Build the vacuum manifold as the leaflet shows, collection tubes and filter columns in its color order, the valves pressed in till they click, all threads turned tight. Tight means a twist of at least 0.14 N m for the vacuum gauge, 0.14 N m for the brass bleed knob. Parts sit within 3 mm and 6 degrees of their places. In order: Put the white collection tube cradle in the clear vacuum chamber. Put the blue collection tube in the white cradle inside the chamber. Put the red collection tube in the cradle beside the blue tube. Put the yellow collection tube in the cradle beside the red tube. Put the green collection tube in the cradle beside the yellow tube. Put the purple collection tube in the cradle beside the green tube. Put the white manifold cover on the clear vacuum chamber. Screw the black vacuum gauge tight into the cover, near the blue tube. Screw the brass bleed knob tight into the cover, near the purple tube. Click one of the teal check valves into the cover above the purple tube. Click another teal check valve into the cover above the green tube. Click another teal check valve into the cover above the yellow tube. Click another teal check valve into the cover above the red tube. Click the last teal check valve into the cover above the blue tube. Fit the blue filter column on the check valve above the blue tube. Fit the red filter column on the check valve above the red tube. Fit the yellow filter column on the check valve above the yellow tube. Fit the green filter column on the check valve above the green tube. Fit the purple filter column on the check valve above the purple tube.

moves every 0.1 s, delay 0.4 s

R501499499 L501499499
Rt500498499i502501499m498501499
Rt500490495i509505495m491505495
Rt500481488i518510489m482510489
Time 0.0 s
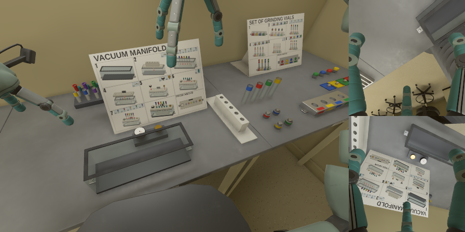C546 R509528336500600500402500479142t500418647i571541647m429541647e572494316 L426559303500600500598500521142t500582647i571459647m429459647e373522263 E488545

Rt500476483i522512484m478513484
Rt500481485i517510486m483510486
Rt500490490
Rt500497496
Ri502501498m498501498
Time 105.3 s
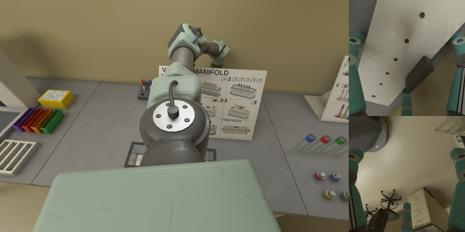C549 R589535129500600500521500402142t500416645i573542646m428542646e535509097 L557641422500600500422500563142t500582646i571459646m429459646e513552375 E586549

Lt500496500i499500500m505503500
Lt500497500m505503500
Lm505503500
Lt500497500m505503500
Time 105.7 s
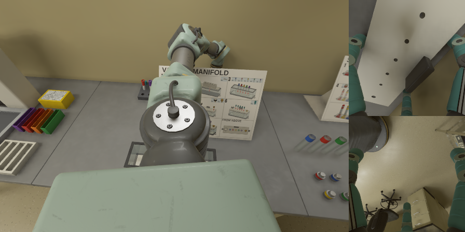C549 R589535129500600500521500402142t500416645i573542646m428542646e535509097 L557641422500600500422500563138t500577647i567461646m434462646e513552375 E586549

Lt500497500m505503500
Lt500497500m506503501
Lt500502500m506502501
Lm506502501
hold
hold
Lm506502500
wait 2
Lm507502501
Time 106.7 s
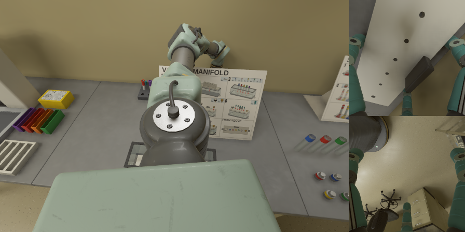C549 R589535129500600500521500402142t500416645i573542646m428542646e535509096 L557641422500600500422500563131t500574647i568461646m441468646e513552375 E586549

Lt500486502i481511504m519509501
Lt500471502i462521504m536519498
Lt500461499i447530498m549526490
hold
Lt500467497i445533495m541513490
Lt500469496i448535496m535502492
Li449536496m535497492
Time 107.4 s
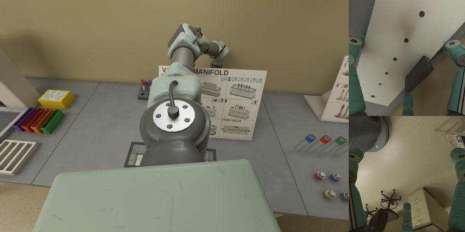C549 R589535129500600500521500402142t500416645i573542646m428542646e535509097 L557641422500600500422500563117t500566648i567461646m449477647e513552375 E586549

Li449537496m536496492
Lt500474497i449538497m537496492
Li449539497m537496491
hold
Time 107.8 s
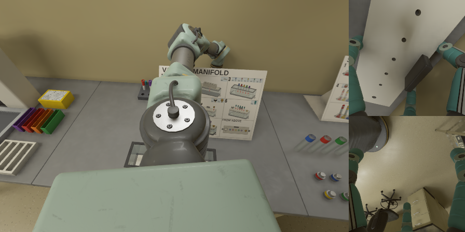C549 R589535129500600500521500402142t500416645i573542646m428542646e535509096 L557641422500600500423499563104t500558648i567459645m457489646e513552375 E586549

L500497498i448540497m537495491
L500497497
Lt501476497m536494491
Lt500474497i442531498m532511489
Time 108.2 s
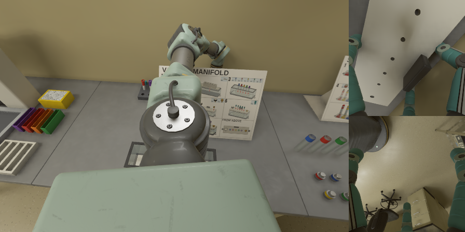C549 R589535129500600500521500402142t500416645i573542646m428542646e535509096 L557641422500600501422500563104t500556648i569459645m459486646e513552375 E586549

hold
hold
L499487499
L499477499t500477497i446534498m534504490
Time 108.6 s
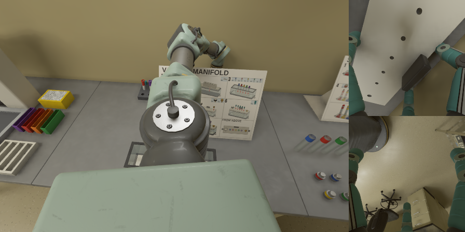C549 R589535129500600500521500402142t500416645i573542646m428542646e535509096 L557641422500600501422500563104t500556648i573461644m461484647e513551375 E586549

L499469499i447535498m535501490
L498469498
L498475498i447536498m536499490
L499485498
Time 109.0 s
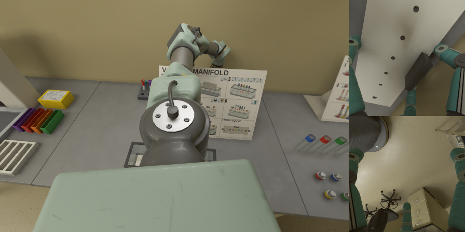C549 R589535129500600500521500402142t500416645i573542646m428542646e535509096 L557640422500600501422499563100t500552648i568458644m459492646e512551375 E586549

hold
Li447536498m536498490
hold
hold
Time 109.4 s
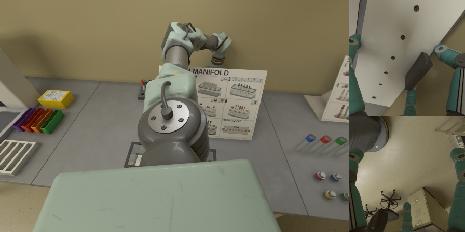C549 R589535128501600500521500402142t500416645i573542646m428542646e535509096 L557631422500600501422500563100t500553648i569459644m460491646e507550376 E586549

Lm536497490
hold
L499495498
Lm536496490
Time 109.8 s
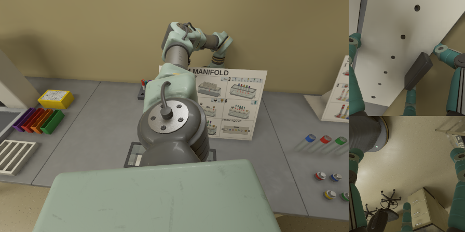C549 R589535128500600500521500402142t500416645i573542646m428542646e535509096 L557631422500600500422500563100t500553648i570460644m461491646e507550375 E586549

hold
L499494498
L499482498
L499466498t500479497m536496490
L499448498
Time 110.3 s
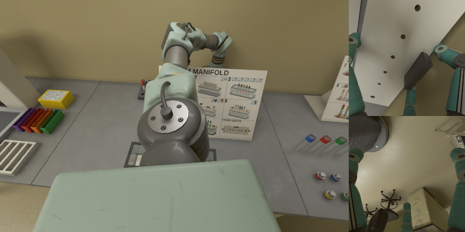C549 R589535128500600500521500402142t500416645i573542645m428542646e535509096 L557631422500600501422500563100t500552648i571460644m461490646e507550376 E586549

L498437498
L499431498
L499428498
L500428498t500480497m536495489
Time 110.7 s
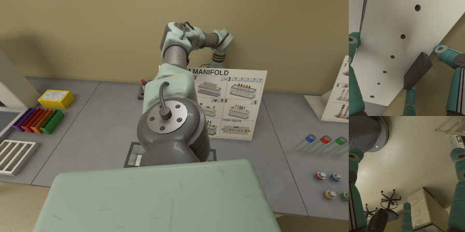C549 R589535128500600500521500402142t500416645i573542646m428542646e535509096 L557624421500600501422500563100t500552648i572461644m462489646e504550375 E586549

L501428497
L504430491
L507433485499502500500
L511444477499504500500i443533499
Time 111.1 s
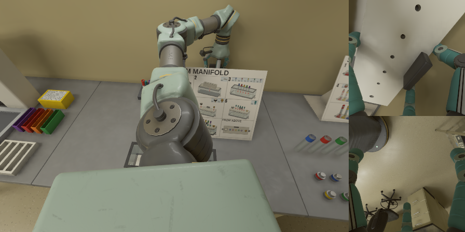C549 R589535128500600500521500402142t500416645i573542646m428542646e535509096 L557605422500600501422500563100t500552648i572461644m462489646e502548376 E586549

L514456471499505501500
L517466466500505501500
L521472458500506501500
L526477448500508500500e506486498
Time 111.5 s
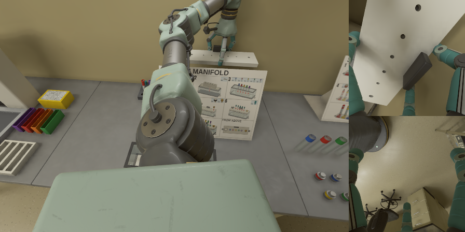C549 R589535128500600500521499402142t500416645i573542646m428542646e535509096 L558581420501600500422500563100t500552648i573461643m462488646e506544375 E586549

L529484442499509500500t500482498e508487498
L530487439499509500500e510484497
L531489439499509500500
L531490439499509500500
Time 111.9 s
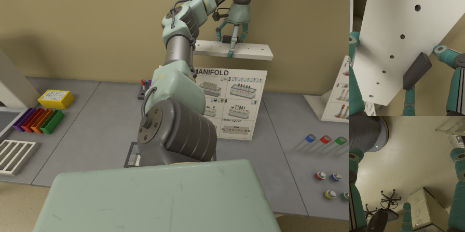C549 R589535128500600500521500402142t500416645i573542646m428542646e535509096 L564568409501600501426500568100t500551648i573460643m462488646e509539375 E586549

L531490439499509500500i442533499m536495489
L531490438498509500500
L531490438498509500500
L532490438498509500500
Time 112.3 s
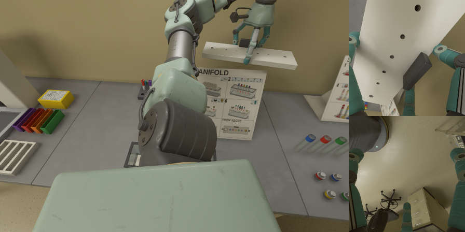C549 R589535129500600500521500402142t500416645i573542646m428542646e535509096 L574565389500600501434499575100t500552648i573460643m462488646e511534374 E586549

L532491438499510500500
L531495439499510500500
L530505441499509499500t500484498i442533499m537494489
L527518446499508499500
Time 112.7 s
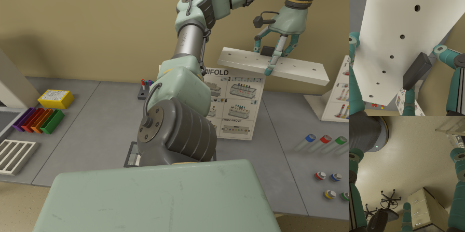C549 R589535129500600500521500402142t500416645i573542646m428542646e535509097 L586562368500600501443499582100t500551648i572460643m462488646e520529372 E586549

L521536458498506500500
L515548471498504500500
L508548484498502500500
L503539493
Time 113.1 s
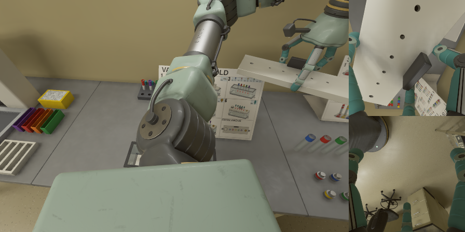C549 R589535129500600500521500402142t500416645i573542646m428542646e534509097 L597562347500600501453499588100t500551648i572460643m462488646e534525368 E586549

L499522498
L498509500
hold
hold
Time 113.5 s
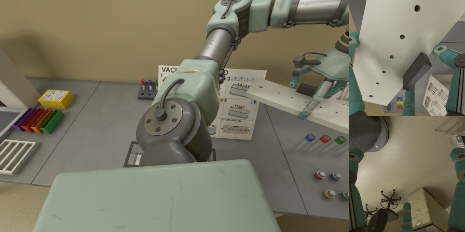C549 R589535129500600500521500402142t500416645i573542646m428542646e534509097 L603577335500600501458499591100t500551648i572460643m462488646e542532366 E586549

Lt500485498i441532498m537493489
hold
hold
hold
